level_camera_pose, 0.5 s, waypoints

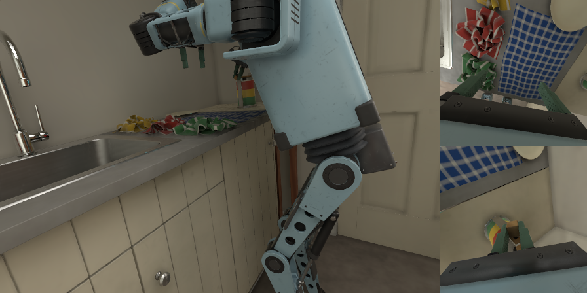R 97 -22 1329, -35 87 34, -65 -49 58, 21. L -98 -86 1013, 0 100 0, 50 0 87, 110. Base. Camera 1064, -3 26 96, 99 12 0
R524494582465587534435451558021 L476479503500600500550500587110 B500500500

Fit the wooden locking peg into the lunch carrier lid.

R525495583465587534435451558012
